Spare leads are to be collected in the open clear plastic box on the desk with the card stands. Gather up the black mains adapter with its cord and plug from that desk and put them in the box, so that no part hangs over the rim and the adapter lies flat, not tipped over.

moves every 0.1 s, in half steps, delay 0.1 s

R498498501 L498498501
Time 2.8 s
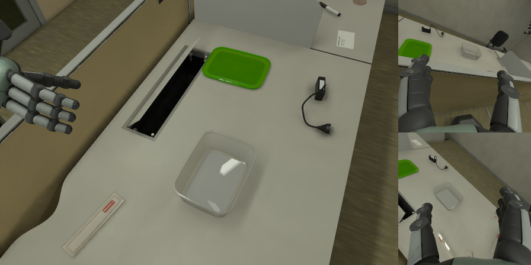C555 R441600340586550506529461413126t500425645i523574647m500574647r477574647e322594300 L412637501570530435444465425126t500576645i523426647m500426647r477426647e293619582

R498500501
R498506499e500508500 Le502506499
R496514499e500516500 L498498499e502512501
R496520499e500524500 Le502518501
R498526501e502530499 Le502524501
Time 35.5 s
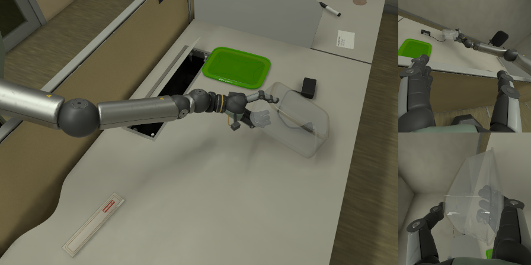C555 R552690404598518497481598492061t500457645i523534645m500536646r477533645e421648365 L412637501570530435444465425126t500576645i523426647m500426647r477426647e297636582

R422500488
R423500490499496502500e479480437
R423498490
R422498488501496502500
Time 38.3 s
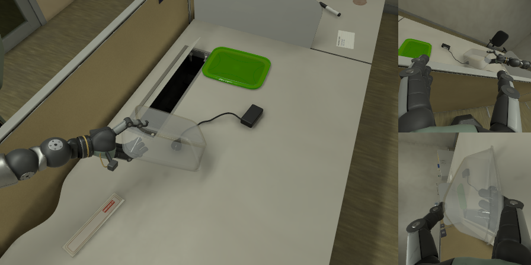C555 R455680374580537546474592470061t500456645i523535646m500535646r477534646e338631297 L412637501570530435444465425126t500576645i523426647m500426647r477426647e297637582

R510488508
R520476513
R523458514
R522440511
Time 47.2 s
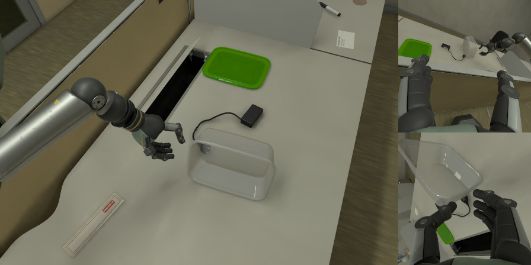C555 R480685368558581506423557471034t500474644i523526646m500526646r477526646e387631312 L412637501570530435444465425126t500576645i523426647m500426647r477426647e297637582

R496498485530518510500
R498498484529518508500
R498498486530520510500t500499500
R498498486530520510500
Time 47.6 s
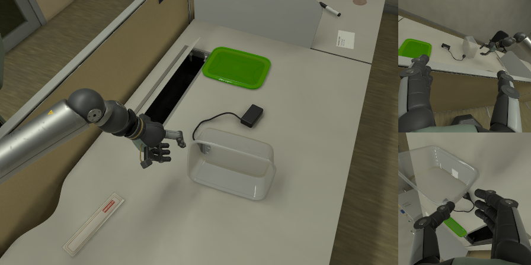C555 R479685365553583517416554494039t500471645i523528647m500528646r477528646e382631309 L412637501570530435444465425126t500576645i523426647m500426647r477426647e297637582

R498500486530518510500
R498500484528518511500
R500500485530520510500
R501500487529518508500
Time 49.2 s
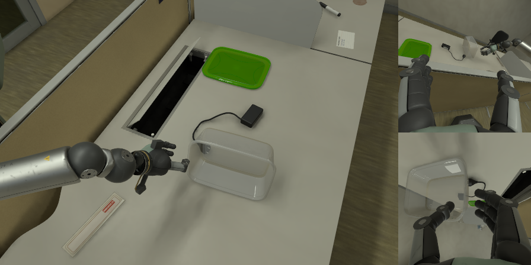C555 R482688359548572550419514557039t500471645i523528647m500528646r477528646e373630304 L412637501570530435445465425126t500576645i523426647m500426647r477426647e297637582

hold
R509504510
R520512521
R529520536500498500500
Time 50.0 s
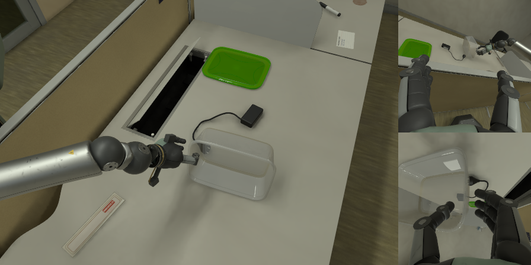C555 R489693368547572551419513556039t500471645i523528647m500528646r477528646e383634309 L412637501570530435445465425126t500576645i523426647m500426647r477426647e297637582

R513508525
R506506513
hold
hold
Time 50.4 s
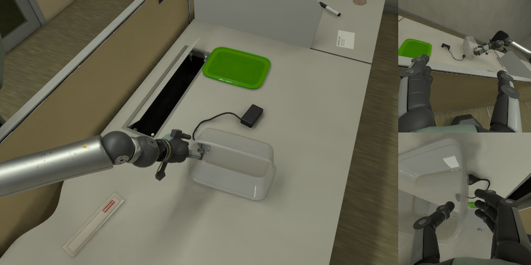C555 R492696373547572551419514557039t500471645i523528647m500528646r477528646e387634312 L412637501570530435445465425126t500576645i523426647m500426647r477426647e297637582

hold
Rt500503500i500497500m500497500r500497500
Rt500505500i500495500m500496500r500495500
Ri500495500m500496500
Rt500505500i500495500m500496500r500496500
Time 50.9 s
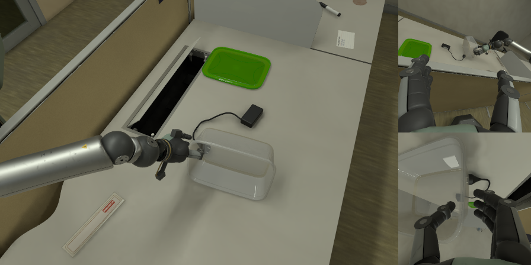C555 R492696373547572551419514557034t500473645i523525647m500525646r477525646e387634312 L412637501570530435445465425126t500576645i523426647m500426647r477426647e297637582

Rt500505500i500495500m500496500r500496500
Rt500505500i500495500m500496500r500496500
Rt500505500i500495500m500496500r500496500
Rt500505500i500495500m500496500r500496500
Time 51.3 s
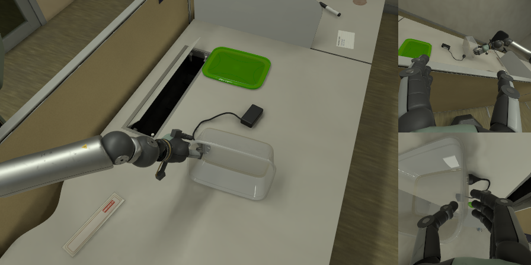C555 R492696373547572551419514557024t500479645i523519647m500521646r477520646e387634312 L412637501570530435445465425126t500576645i523426647m500426647r477426647e297637582

Rt500505500i500495500m500496500r500496500
Rt500505500i500495500m500496500r500496500
Rt500504500i500495500m500496500r500496500
Rt500504500i500495500m500496500r500496500
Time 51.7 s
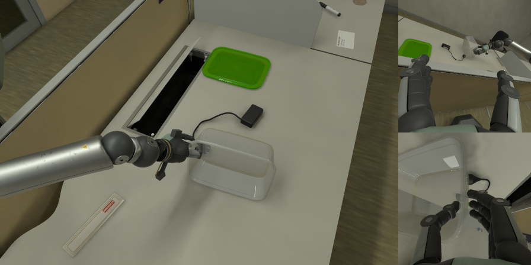C555 R492696373547572551419514557014t500484645i523513647m500516646r477516646e387634312 L412637501570530435444465425126t500576645i523426647m500426647r477426647e297637582

Rt500504500i500495500m500496500r500496500
Rt500504500i500495500m500496500r500496500
Rt500504500i500495500m500496500r500496500
Rt500504500i500496500m500496500r500496500
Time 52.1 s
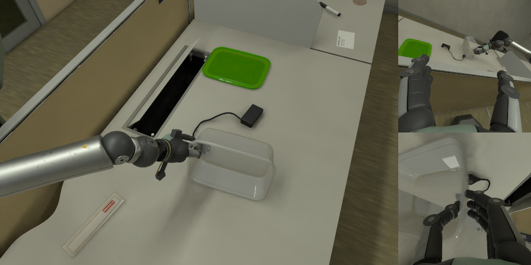C555 R492696373547572551419514557006t500488645i523508647m500512646r477511646e387634312 L412637501570530435444465425126t500576645i523426647m500426647r477426647e297637582

Rt500499500i500499499m500496500r500495500
Rt500499500i500500499m500496500r500495500
Rm500496500r500495500
Rt500507498i500496499m500499499r500499499
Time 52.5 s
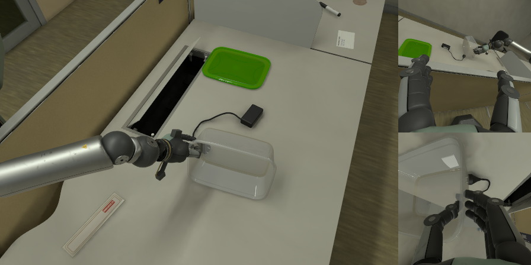C555 R492696373547572551419514557002t500487645i523507647m500507646r477507647e387634312 L412637501570530435444465425126t500576645i523426647m500426647r477426647e297637582

Rt500517492i500491497m500495497r500495497
Rt500525487i500487495m500491495r500491495
R496488501t500525485i500486493m500488494r500489494
R496470499t500524486i500485493r500488494
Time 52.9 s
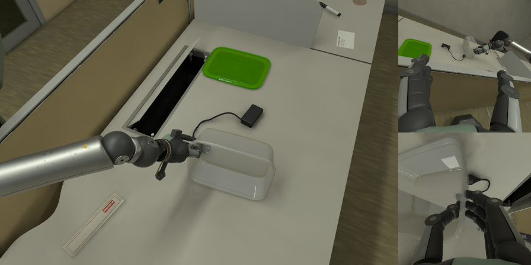C555 R492696373547572551419513557000t500491644i523506646m500506646r477506646e387634312 L412637501570530435445465425126t500576645i523426647m500426647r477426647e297637582

R494460493495496497500
R490466488486490495500m500489495r500489495
R488480487479484493500
R489488484475480490500
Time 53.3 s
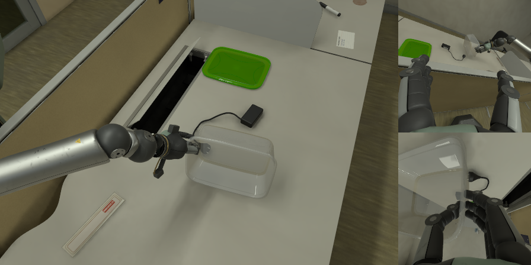C555 R491690371546574548416519551000t500491644i523506646m500506645r477506646e386633312 L412637501570530435444465425126t500576645i523426647m500426647r477426647e297637582

R489496482473478491500
R486498481473478491500
R486502479470478490500
R485502477470478490500
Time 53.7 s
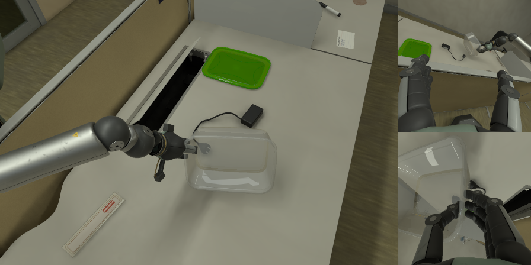C555 R489690367544581540411533532000t500491644i523506646m500506645r477506646e387632312 L412637501570530435445465425126t500576645i523426647m500426647r477426647e297637582

R487504477473478491500
R489504474473478491500
R489506474472480489500
R489508476472480489500
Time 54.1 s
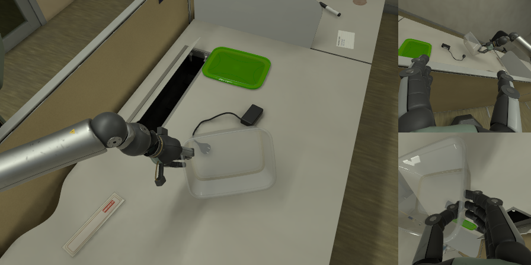C555 R487691361544585529410543509000t500491644i523506646m500506645r477506646e387631312 L412637501570530435444465425126t500576645i523426647m500426647r477426647e297637582

R491510474471478492500
R493508473471478492500
R493510475472478489500
R493512475473480491500
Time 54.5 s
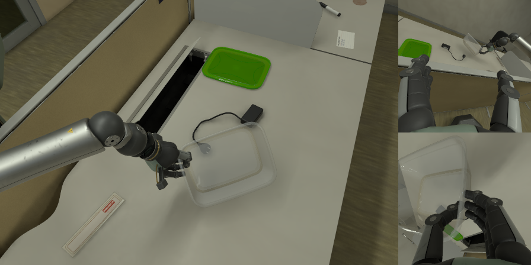C555 R485694356545587518414548485000t500491644i523506646m500506645r477506646e386631311 L412637501570530435444465425126t500576645i523426647m500426647r477426647e297637582

R494512472473480491500
R495512474473478491500
R495514474472478489500
R497516474472478489500i500484492m500490496
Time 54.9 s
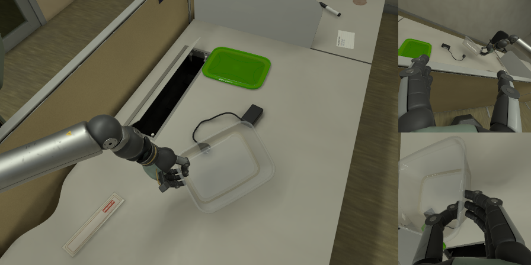C555 R485697349549587507421547461000t500491644i523506646m500506645r477506646e384631310 L412637501570530435444465425126t500576645i523426647m500426647r477426647e297637582

R497516474473478491500
R499514475473480491500
R499516475472480489500
R500518477474478489500
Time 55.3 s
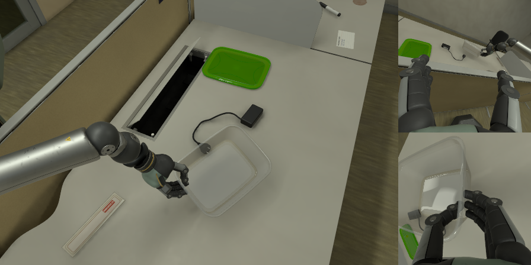C555 R485701343554584497432542439000t500491644i523505646m500506646r477507646e382632309 L412637501570530435444465425126t500576645i523426647m500426647r477426647e297637582

R500518479475478490500
R499516482473480491500
R498522486479484491500
R499530488488490495500
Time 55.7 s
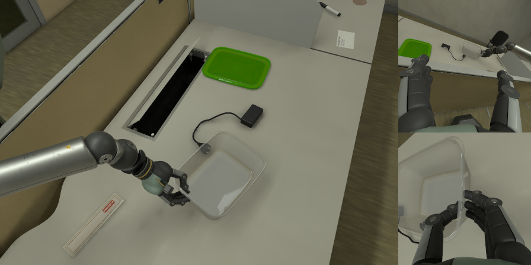C555 R486706339561579489445531422000t500491644i523505646m500506646r477507646e379632307 L412637501570530435444465425126t500576645i523426647m500426647r477426647e297637582

R499532490495496497500
R498530494
R498522499
hold
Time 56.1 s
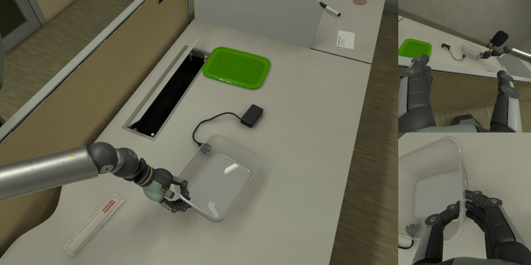C555 R486713337562577488448529420000t500491644i523505646m500506646r477507646e379633307 L412637501570530435444465425126t500576645i523426647m500426647r477426647e297637582

hold
R498500501500498500500
hold
hold
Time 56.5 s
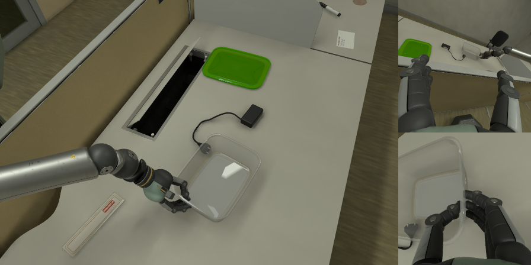C555 R486713337562577488449529419000t500491644i523505646m500506646r477507646e379634307 L412637501570530435444465425126t500576645i523426647m500426647r477426647e297637582

Rt500515493i500495498m500494498r500496498
R498502501t500501501i500513505m500512504r500509504
Rt500469508i500556505m500540507r500560503
Rt500444504i500588488m500551504r500582491
R498498501t500444501i500574484m500546500r500578480
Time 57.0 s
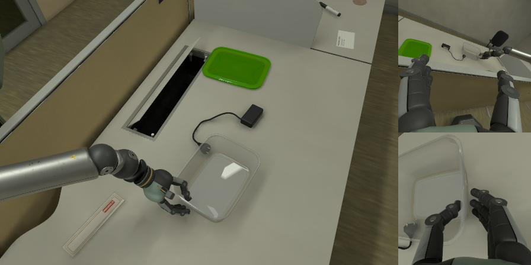C555 R486714337562577488449529419031t500480649i523535654m500528652r477538653e379634307 L412637501570530435445465425126t500576645i523426647m500426647r477426647e297637582

Rt500459495m500536494
Rt500476494
Rt500486495i500511491m500512496r500509493
Rt500491497i500509492
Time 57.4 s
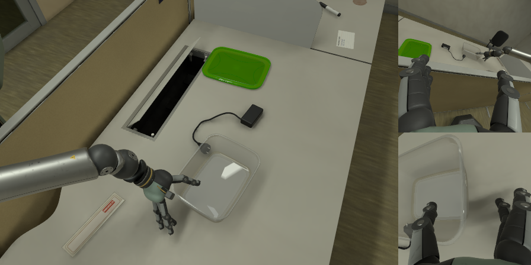C555 R486714337562577488449529419122t500431648i523594636m500571648r477599632e379634307 L412637501570530435444465425126t500576645i523426647m500426647r477426647e297637582

R496488501t500498498m500498499
R492470500t500504499i500504497m500494500
R484448500t500509499m500491499
R477424500t500510499m500490499
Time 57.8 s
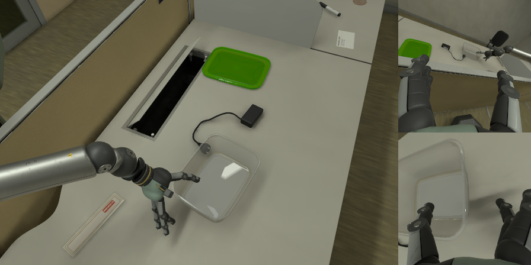C555 R485710337562577489449529419121t500430646i523603629m500568647r477603629e378633307 L412637501570530435444465425126t500576645i523426647m500426647r477426647e297637582

R480414516498500501500t500510499m500490499
R486418541496500501500t500508500m500490500
R499440573491498498500t500507500m500489500
R514466594487496497500t500506500m500489501e573502540 Le502502501
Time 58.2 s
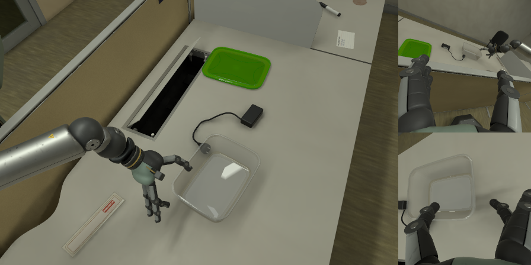C555 R481693343563577487449528419098t500440645i523603629m500556646r477603629e376631306 L412637501570530435444465425126t500576645i523426647m500426647r477426647e297637582

R522488604487494497500t500506499m500488500e588502555
R525494605486494495500t500507499m500488500
R522496602486496495500t500508500m500488500
R523496604487496497500t500508500m500489500
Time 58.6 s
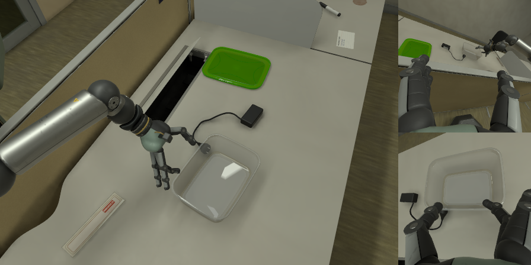C555 R486690365565574482453521414076t500448645i523603629m500542647r477603629e393631316 L412637501570530435445465425126t500576645i523426647m500426647r477426647e298637582

R523496606487496497500t500509500m500489500e586488594
R523498604487496497500t500509500m500489500e578468601
R522496602486496495500t500509500m500495500e572456609
R521496604486496495500t500509500m500495500e562450620
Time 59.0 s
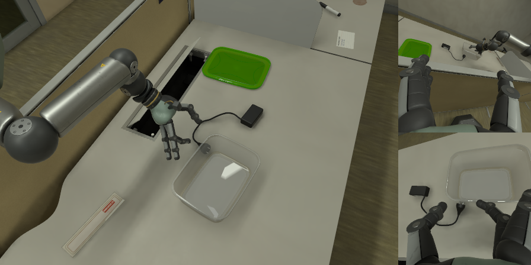C555 R492690388567570477456513411055t500457645i523603629m500529647r477603629e411629336 L412637501570530435445465425126t500576645i523426647m500426647r477426647e297637582

R522496602489496497500t500510500e549444623
R523494599489496497500t500512500e539458626
R524494601486496495500t500503500m500495499e532484630
R522498602487496497500t500510498i500498502m500482495r500497502e523502627
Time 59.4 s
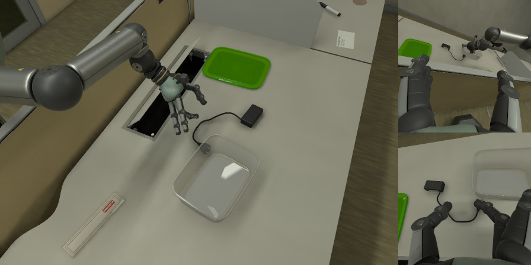C555 R497689410570566473459506409041t500467645i523603629m500526647r477603629e422618362 L412637501570530435444465425126t500576645i523426647m500426647r477426647e297637582

R524504601487494497500t500502500i500500499m500501500r500499500e514510625
R527510598486492495500t500502500m500503501r500501499
R533530580489488497500t500502500m500509502
R541560549494482500500t500502500i500502498
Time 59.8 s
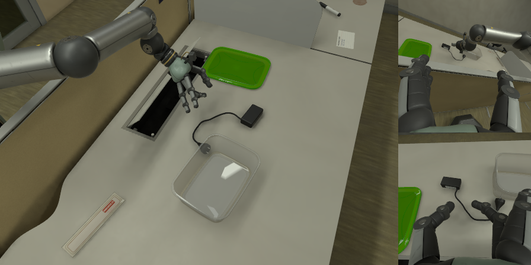C555 R503691432573561470464497407034t500471645i523600632m500522646r477602629e425619388 L412637501570530435445465425126t500576645i523426647m500426647r477426647e297637582

R544580517498476501500i500502498
R540584495501476502500
R534570487502480501500
R522550490502484499500i500502498
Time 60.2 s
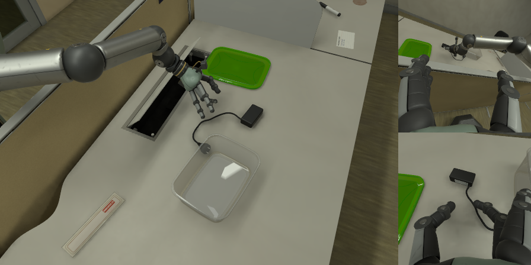C555 R513708437576562479478494403035t500473645i523598633m500525646r477603629e425628393 L412637501570530435445465425126t500576645i523426647m500426647r477426647e297637582

R510530491500490500500
R503512495
Ri500502498
hold
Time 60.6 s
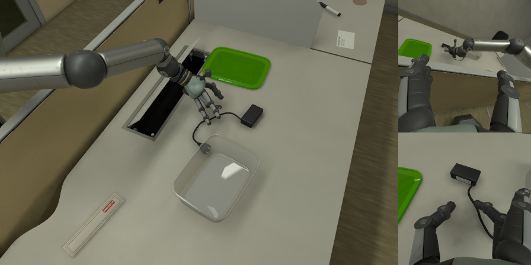C555 R515714436577562484484494401035t500473645i523596635m500525646r477603629e425631390 L412637501570530435444465425126t500576645i523426647m500426647r477426647e297637582

Ri500503497
Ri500505496
R499498496i500505496
R498498494
R498500494i500504496
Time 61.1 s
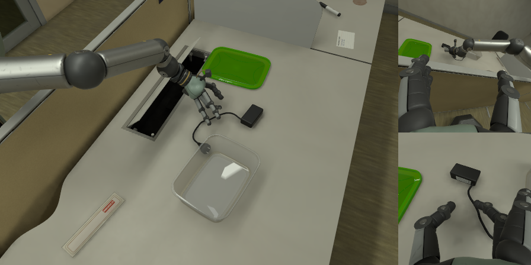C555 R515714436577562484484494401035t500473645i523598633m500525646r477603629e425631390 L412637501570530435444465425126t500576645i523426647m500426647r477426647e297637582

Ri500504497
hold
hold
R510506493500502500500
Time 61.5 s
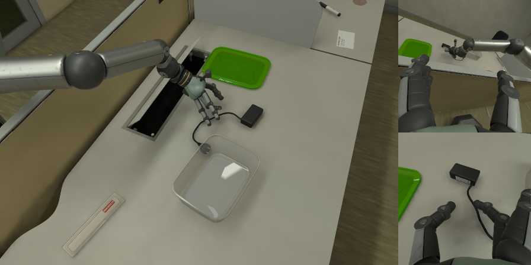C555 R515714435577562484484494401035t500473645i523601630m500525646r477603629e425631390 L412637501570530435444465425126t500576645i523426647m500426647r477426647e297637582

R523516485500504500500
R536528480502506499500
R544532479502508499500
R540532481
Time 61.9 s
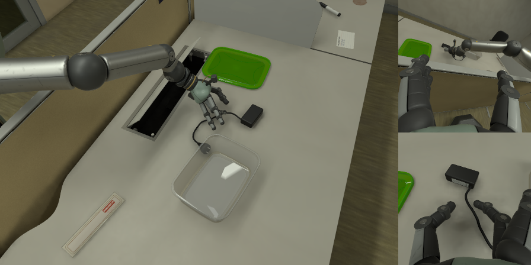C555 R521719432576562481480495402035t500473645i523603629m500525646r477603629e425634393 L412637501570530435445465425126t500576645i523426647m500426647r477426647e297637582

R534526487
R528520488
R521516492
R509508495
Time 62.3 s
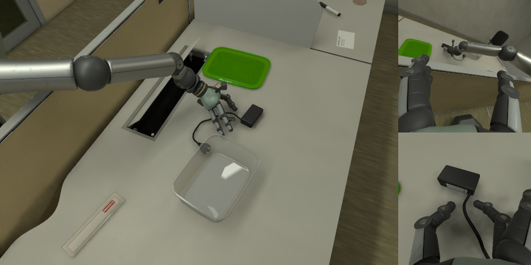C555 R529724430576562480479495402035t500473645i523603629m500525646r477603629e424642399 L412637501570530435444465425126t500576645i523426647m500426647r477426647e297637582

hold
hold
hold
R499492498t500503500m500497500
R499486498t500504500m500496500
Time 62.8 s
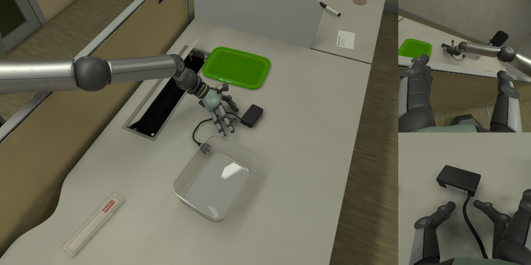C555 R530725429576562480479495402035t500473645i523603629m500525646r477603629e423644400 L412637501570530435444465425126t500576645i523426647m500426647r477426647e297637582

R498486499t500504500m500496500
Rt500504500m500496500
Rt500504500m500496500
Rt500504500m500496500
